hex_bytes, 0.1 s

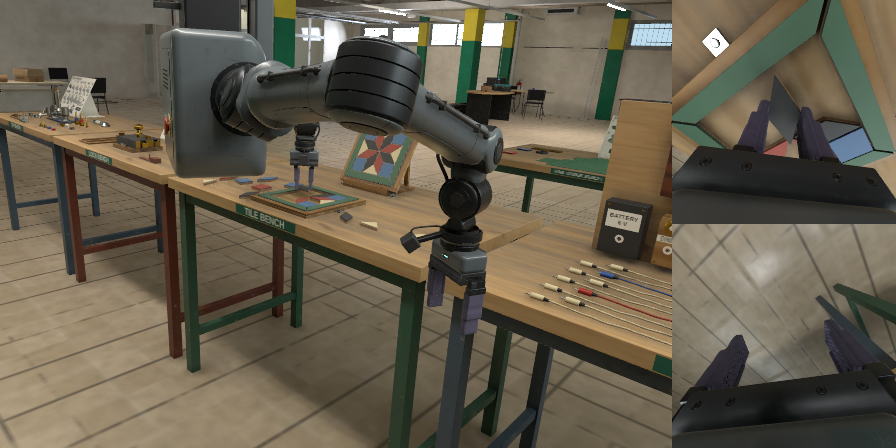R 218 405 810, 0 100 0, -36 0 93, 94. L -93 414 1750, 0 100 0, 100 0 1, 36. Base. Camera 460, 1 30 95, 100 -5 0

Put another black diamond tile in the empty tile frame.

8008008008008008000008047FD81E8008017E3B8F800800800
